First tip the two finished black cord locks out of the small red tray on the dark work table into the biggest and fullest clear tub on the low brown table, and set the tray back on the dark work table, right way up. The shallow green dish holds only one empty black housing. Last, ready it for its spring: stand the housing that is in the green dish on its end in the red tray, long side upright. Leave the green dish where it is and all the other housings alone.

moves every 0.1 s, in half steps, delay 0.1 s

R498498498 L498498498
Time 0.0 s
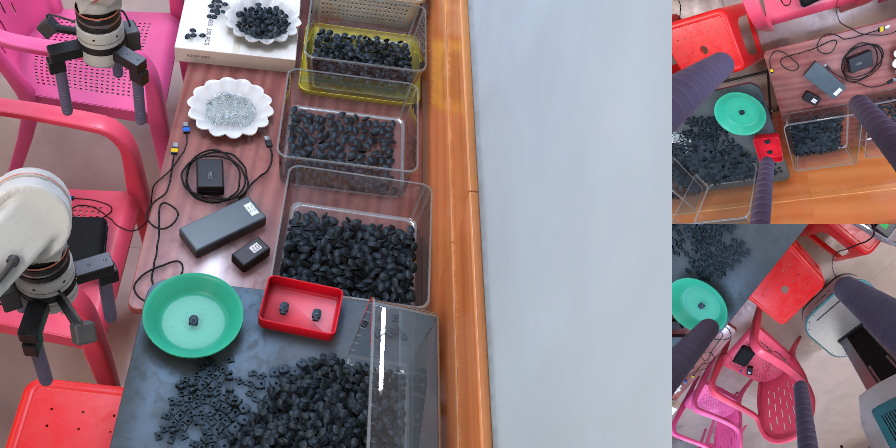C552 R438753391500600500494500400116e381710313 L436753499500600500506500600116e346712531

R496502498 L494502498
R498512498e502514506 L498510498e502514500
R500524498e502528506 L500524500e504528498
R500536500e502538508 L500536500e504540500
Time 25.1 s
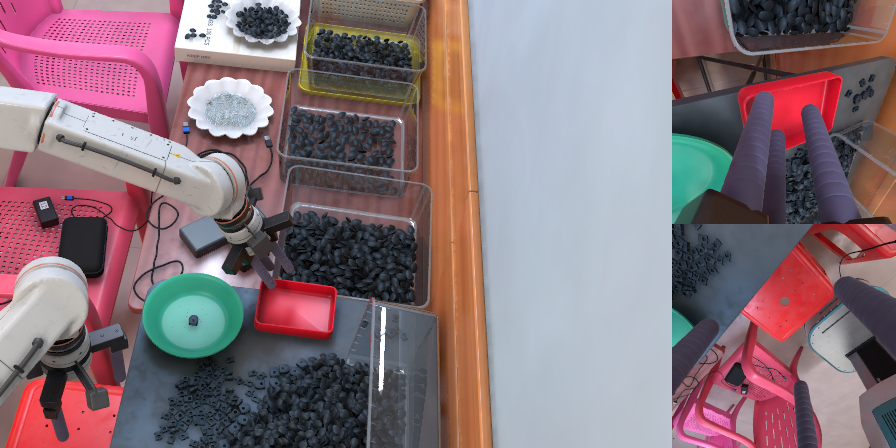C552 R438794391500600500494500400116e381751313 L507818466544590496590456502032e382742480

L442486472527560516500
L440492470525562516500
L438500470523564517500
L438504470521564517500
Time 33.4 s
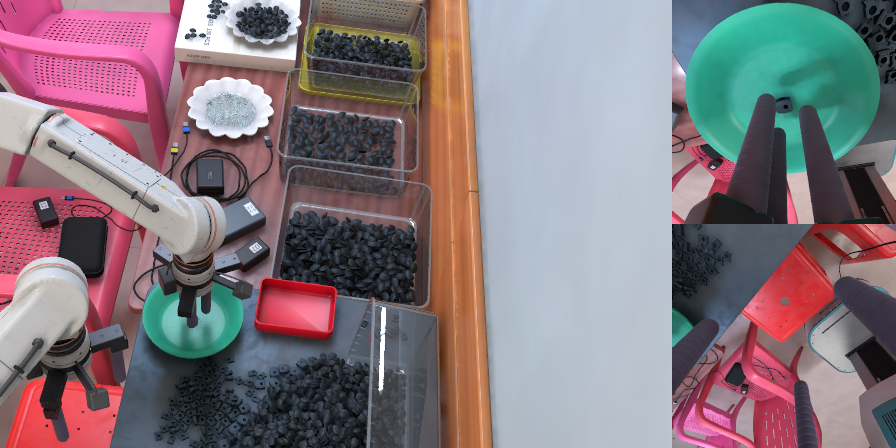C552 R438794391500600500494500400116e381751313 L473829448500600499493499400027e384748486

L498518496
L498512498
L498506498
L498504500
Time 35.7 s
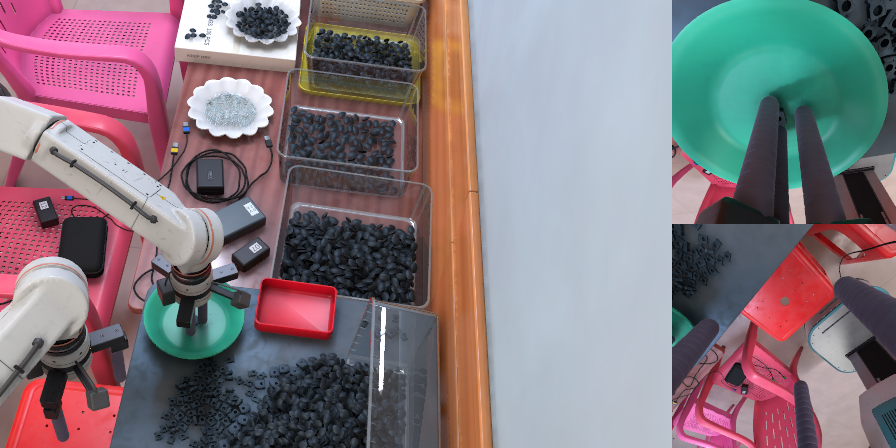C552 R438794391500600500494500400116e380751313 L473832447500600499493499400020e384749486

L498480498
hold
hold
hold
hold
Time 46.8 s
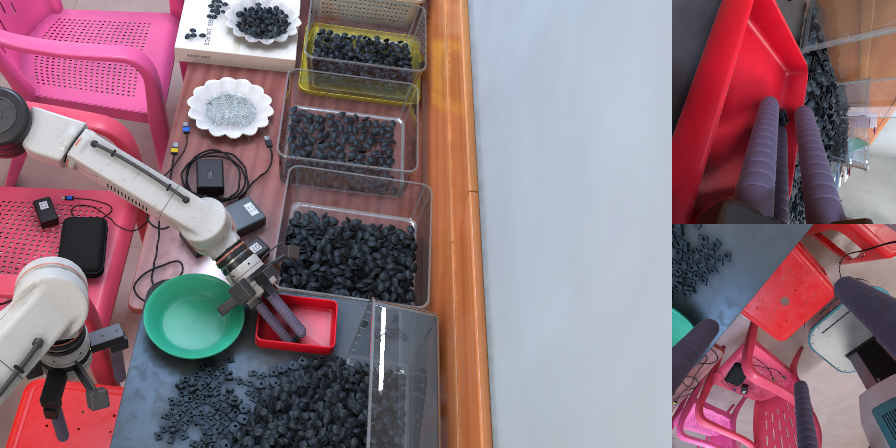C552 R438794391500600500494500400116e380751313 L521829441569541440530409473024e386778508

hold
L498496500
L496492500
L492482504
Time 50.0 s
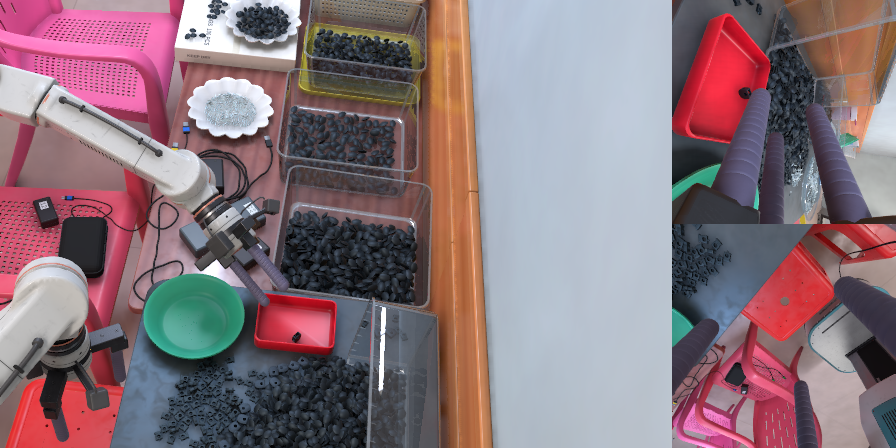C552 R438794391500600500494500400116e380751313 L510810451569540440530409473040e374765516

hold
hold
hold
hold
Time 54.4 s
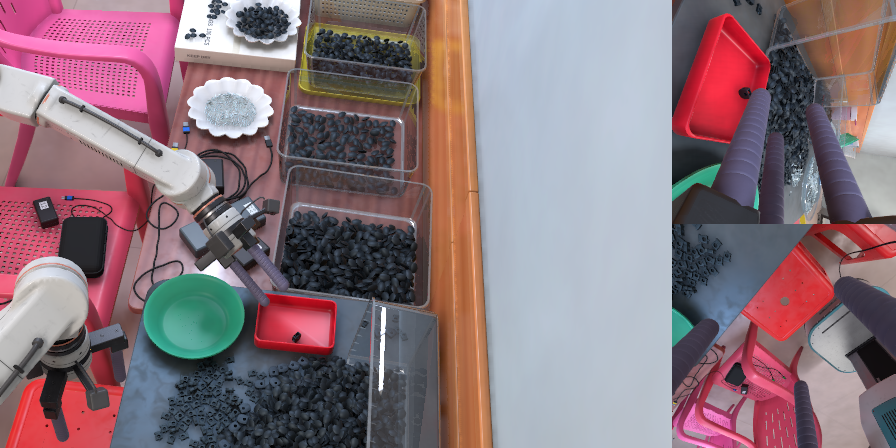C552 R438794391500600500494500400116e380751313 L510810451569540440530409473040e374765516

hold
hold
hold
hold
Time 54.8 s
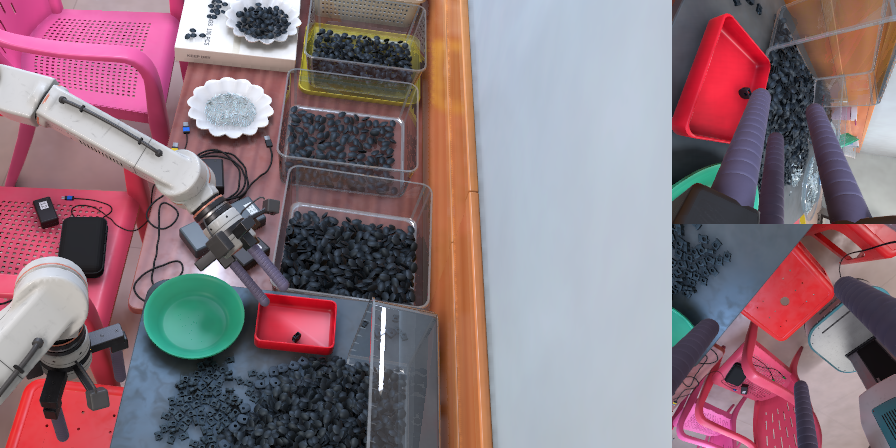C552 R438794391500600500494500400116e380751313 L510810451569540440530409473040e374765516

hold
hold
hold
hold
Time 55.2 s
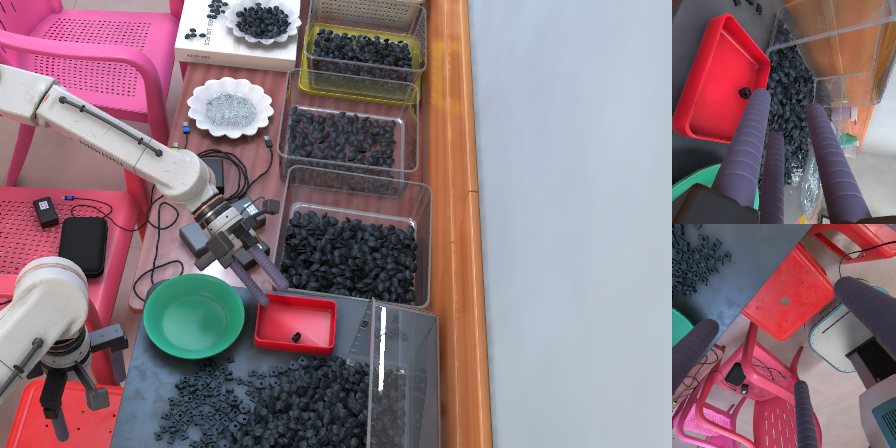C552 R438794391500600500494500400116e380751313 L510810451569540440530409473040e374765516

hold
hold
hold
hold
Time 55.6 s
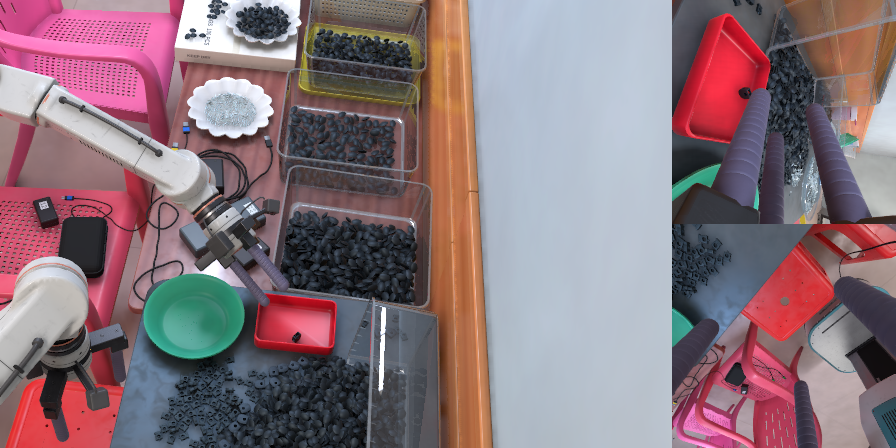C552 R438794391500600500494500400116e380751313 L510810451569540440530409473040e374765516

hold
hold
hold
hold
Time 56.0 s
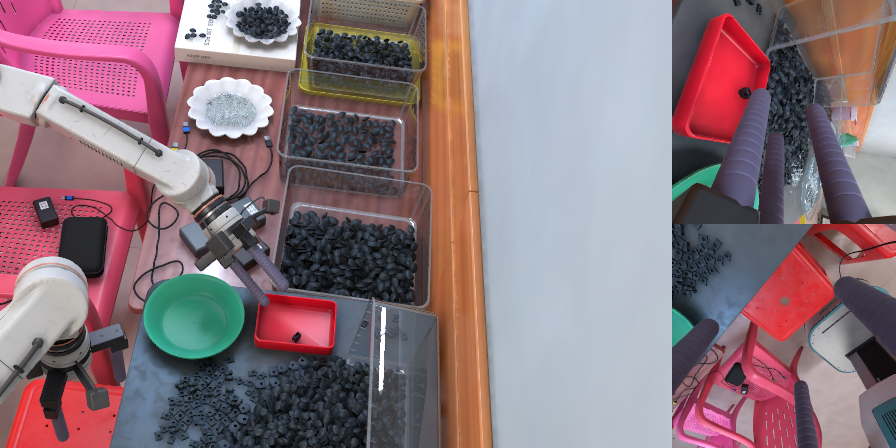C552 R438794391500600500494500400116e380751313 L510810451569540440530409473040e374765516

hold
hold
hold
hold
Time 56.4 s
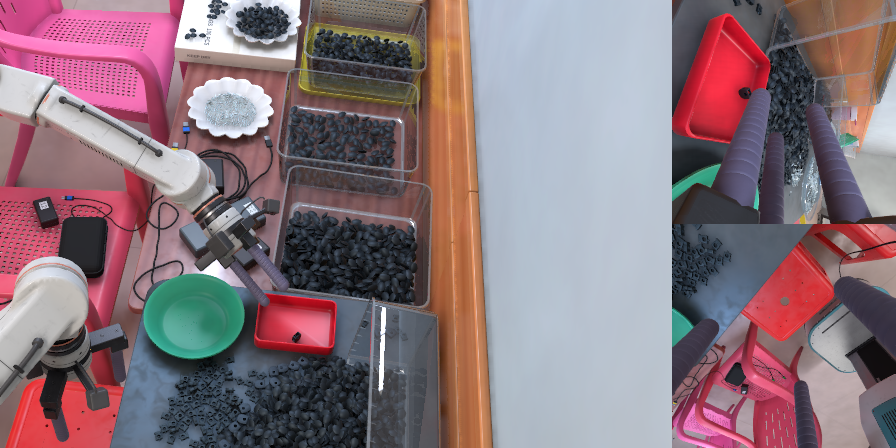C552 R438794391500600500494500400116e380751313 L510810451569540440530409473040e374765516

hold
hold
hold
hold
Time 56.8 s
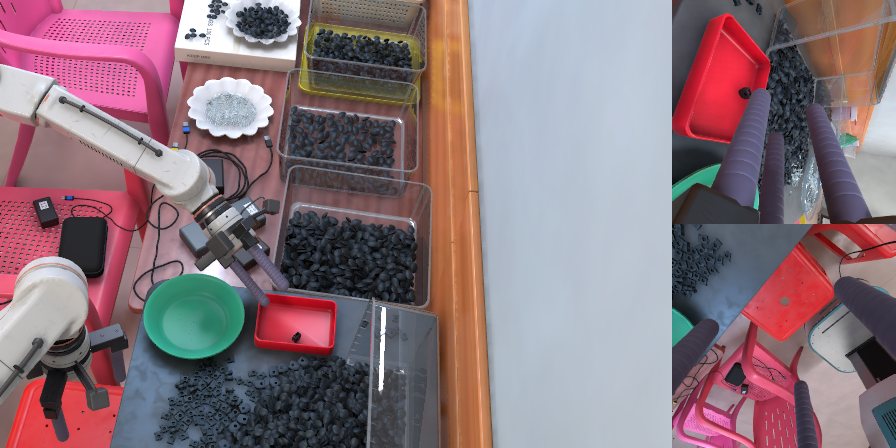C552 R438794391500600500494500400116e380751313 L510810451569540440530409473040e374765516

hold
hold
hold
hold
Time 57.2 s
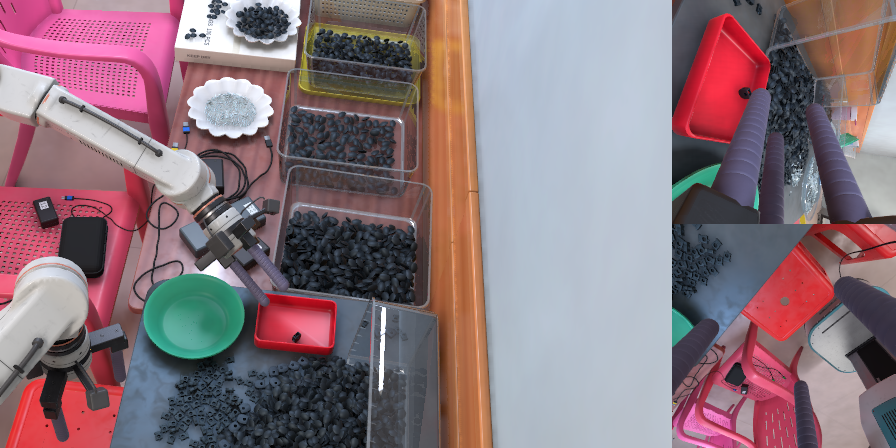C552 R438794391500600500494500400116e380751313 L510810451569540440530409473040e374765516

hold
hold
hold
hold
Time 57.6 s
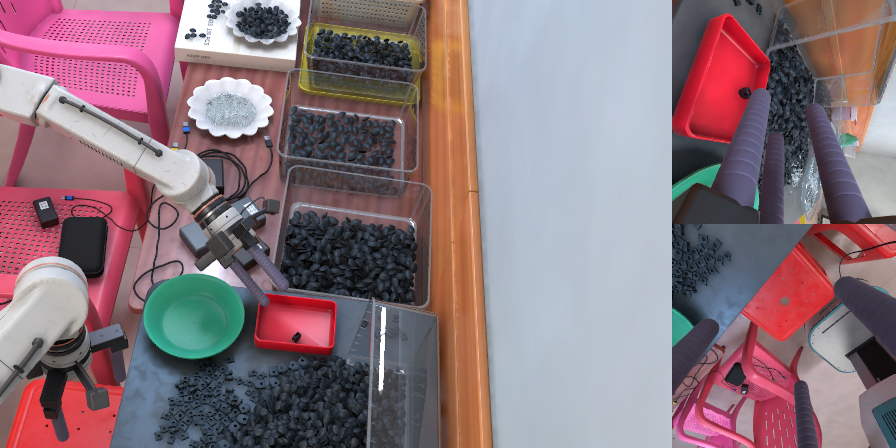C552 R438794391500600500494500400116e380751313 L510810451569540440530409473040e374765516

hold
hold
hold
hold
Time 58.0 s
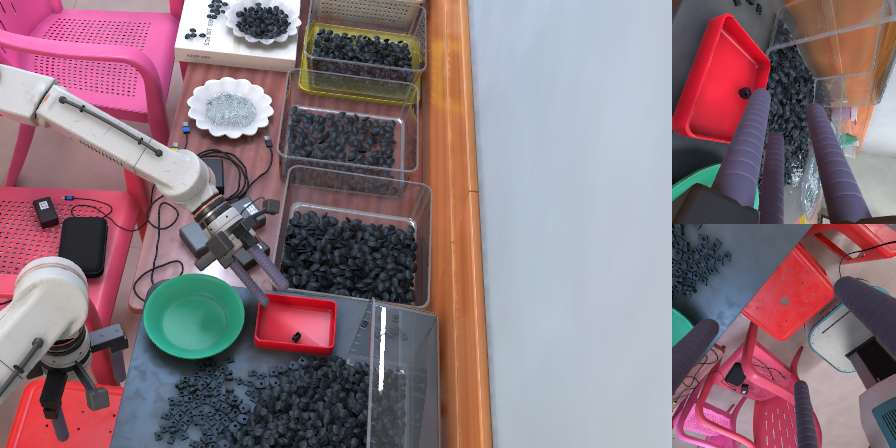C552 R438794391500600500494500400116e380751313 L510810451569540440530409473040e374765516

hold
hold
hold
hold
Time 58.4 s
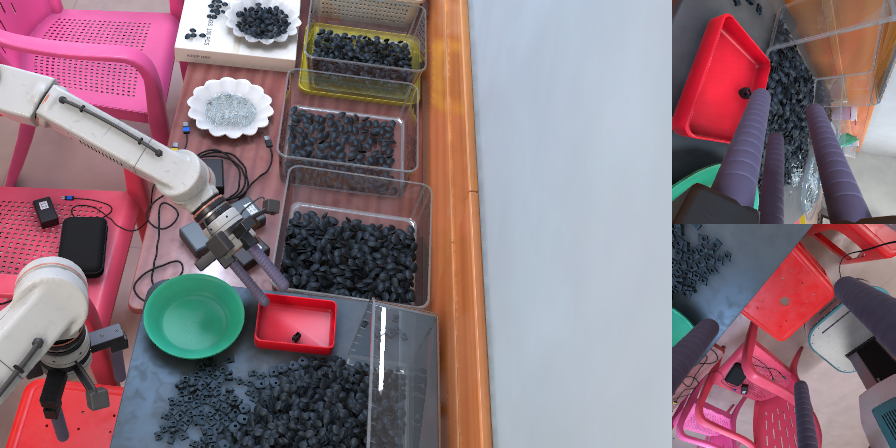C552 R438794391500600500494500400116e380751313 L510810451569540440530409473040e374765516

hold
hold
hold
hold
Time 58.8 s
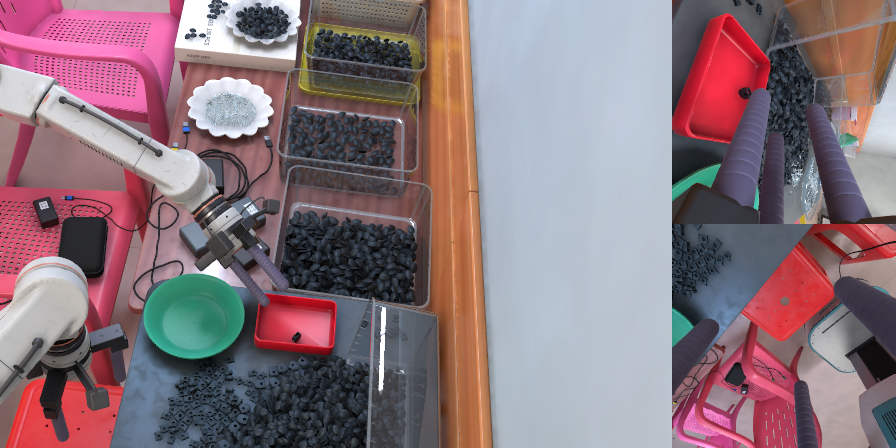C552 R438794391500600500494500400116e380751313 L510810451569540440530409473040e374765516

hold
hold
hold
hold
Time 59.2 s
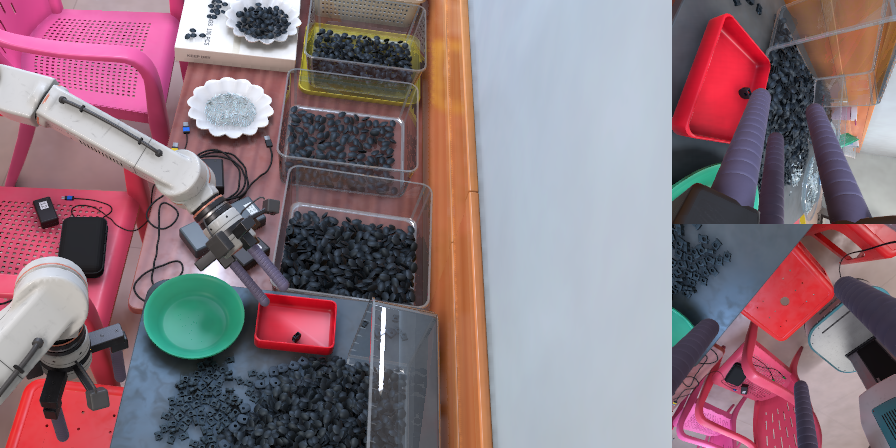C552 R438794391500600500494500400116e380751313 L510810451569540440530409473040e374765516

hold
hold
hold
hold
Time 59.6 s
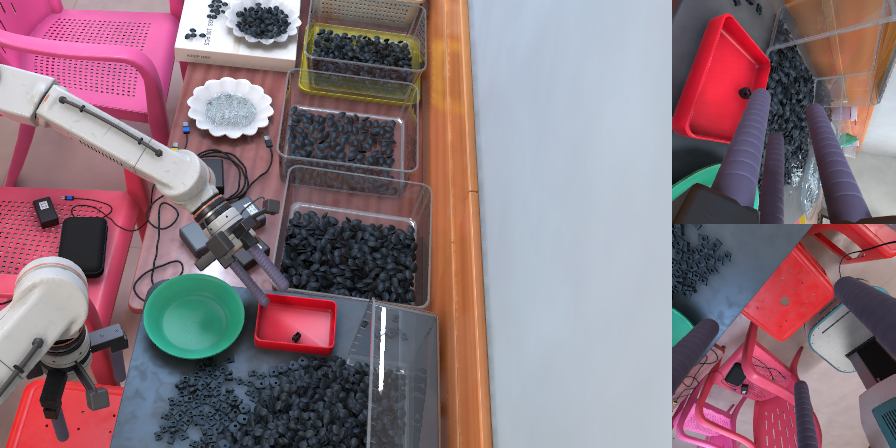C552 R438794391500600500494500400116e380751313 L510810451569540440530409473040e374765516

hold
hold
hold
hold
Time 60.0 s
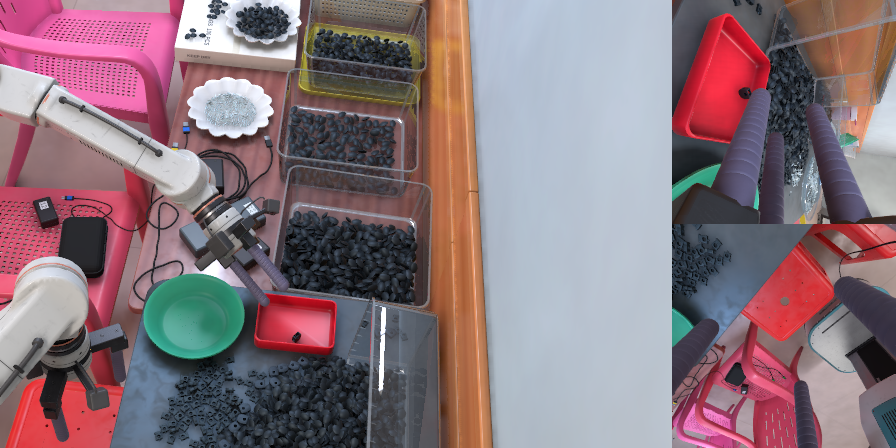C552 R438794391500600500494500400116e380751313 L510810451569540440530409473040e374765516

hold
hold
hold
hold
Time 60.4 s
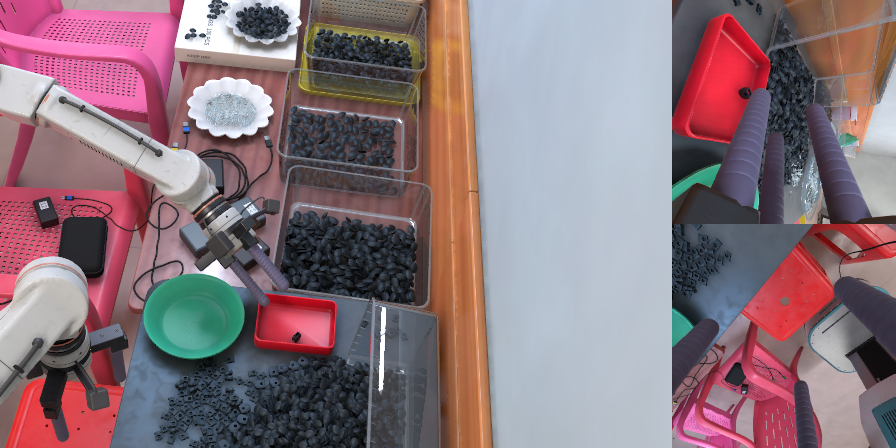C552 R438794391500600500494500400116e380751313 L510810451569540440530409473040e374765516

hold
hold
hold
hold
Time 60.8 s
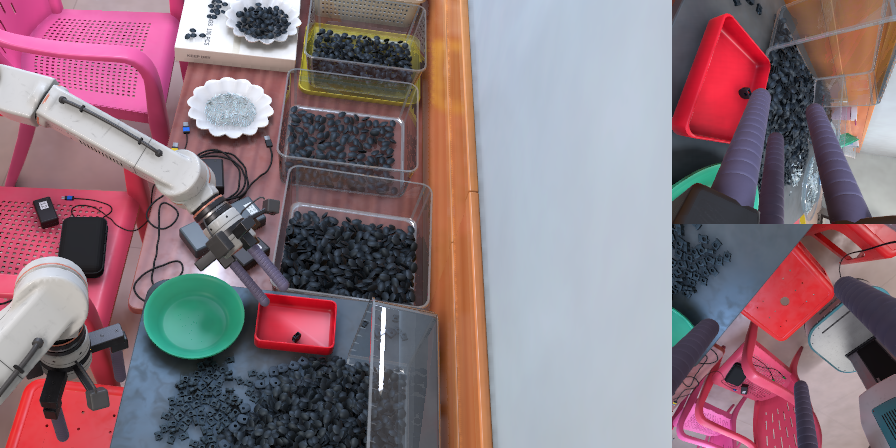C552 R438794391500600500494500400116e380751313 L510810451569540440530409473040e374765516

hold
hold
hold
hold
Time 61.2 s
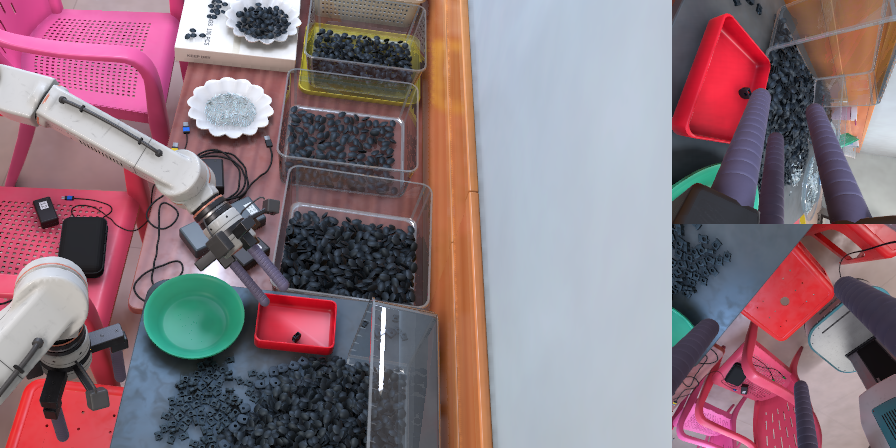C552 R438794391500600500494500400116e380751313 L510810451569540440530409473040e374765516

hold
hold
hold
hold
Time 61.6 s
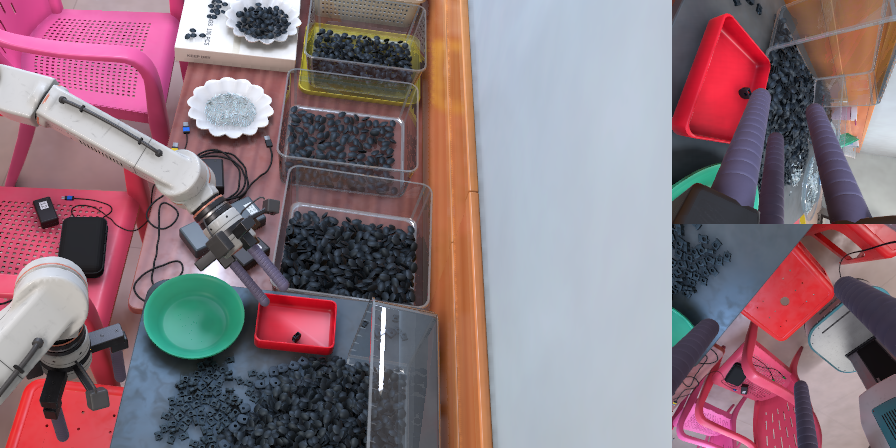C552 R438794391500600500494500400116e380751313 L510810451569540440530409473040e374765516

hold
hold
hold
hold
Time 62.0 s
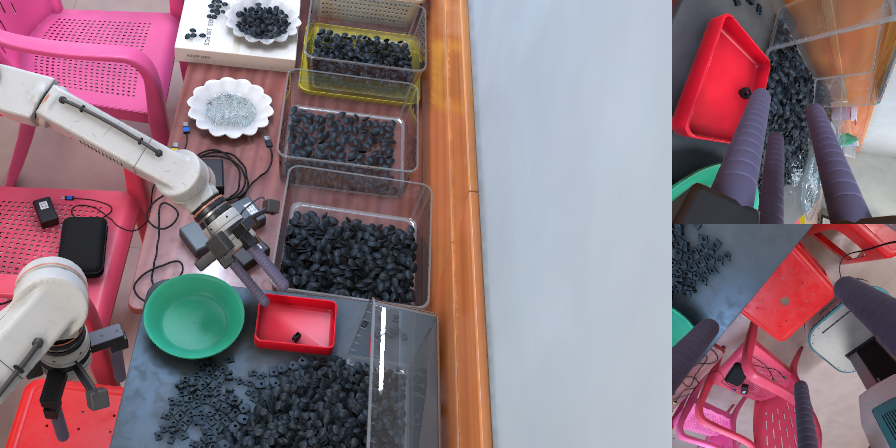C552 R438794391500600500494500400116e380751313 L510810451569540440530409473040e374765516

hold
hold
hold
hold
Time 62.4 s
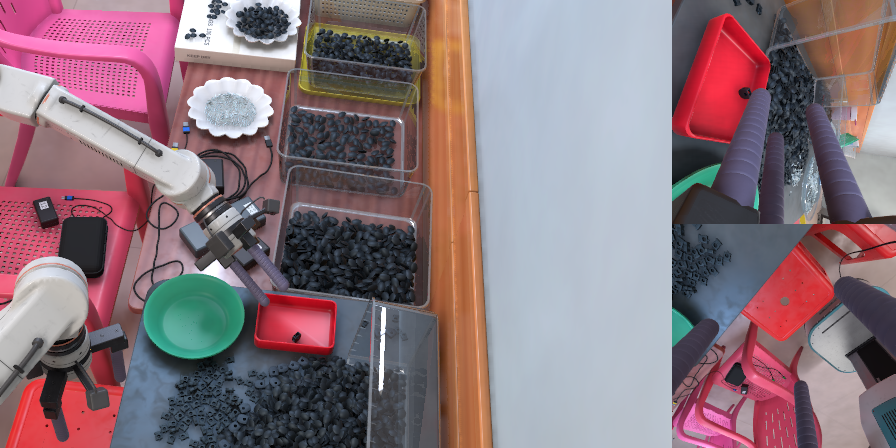C552 R438794391500600500494500400116e380751313 L510810451569540440530409473040e374765516

hold
hold
hold
hold
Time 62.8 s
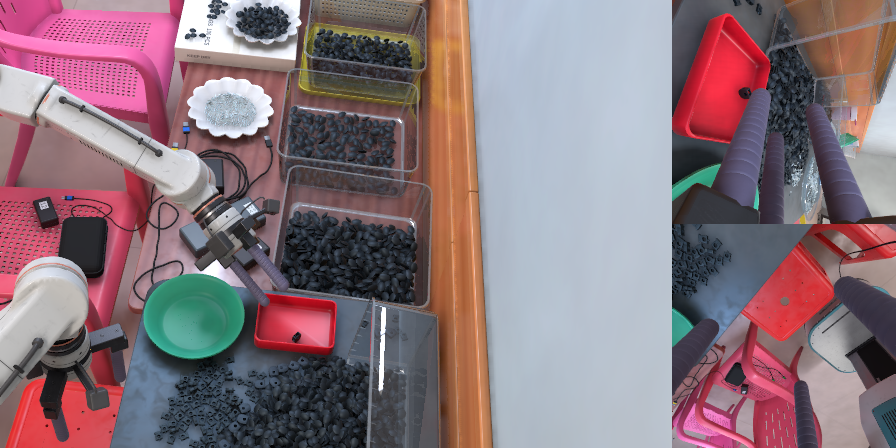C552 R438794391500600500494500400116e380751313 L510810451569540440530409473040e374765516

hold
hold
hold
hold
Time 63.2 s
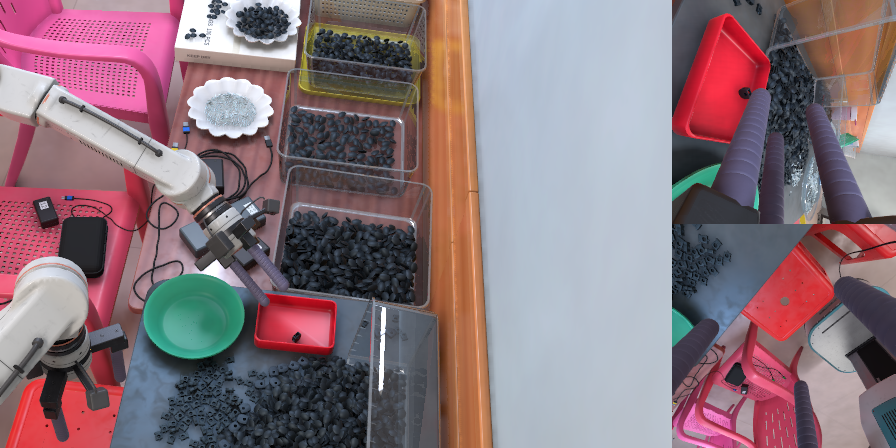C552 R438794391500600500494500400116e380751313 L510810451569540440530409473040e374765516

hold
hold
hold
hold
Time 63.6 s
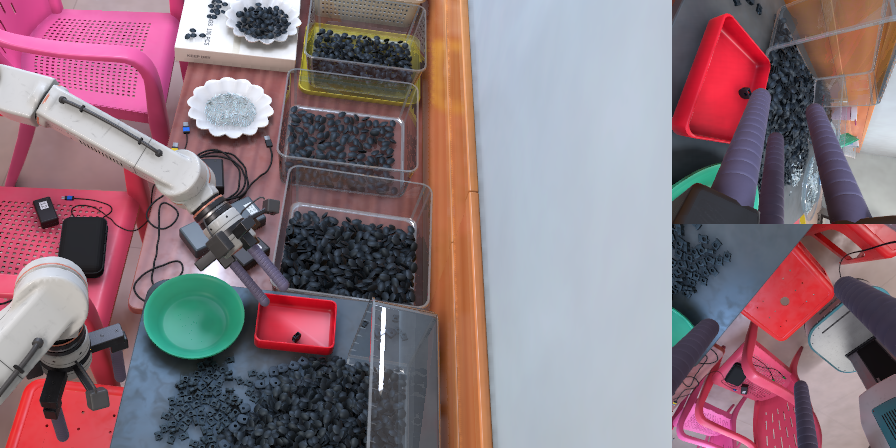C552 R438794391500600500494500400116e380751313 L510810451569540440530409473040e374765516

hold
hold
hold
hold
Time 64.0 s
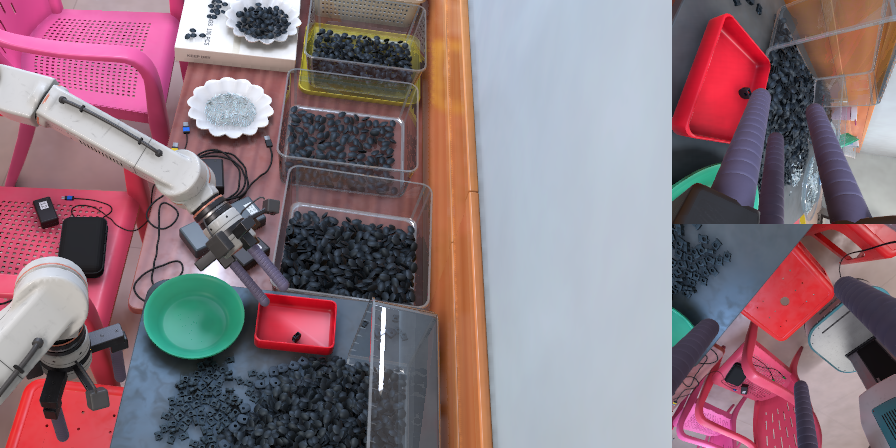C552 R438794391500600500494500400116e380751313 L510810451569540440530409473040e374765516

done
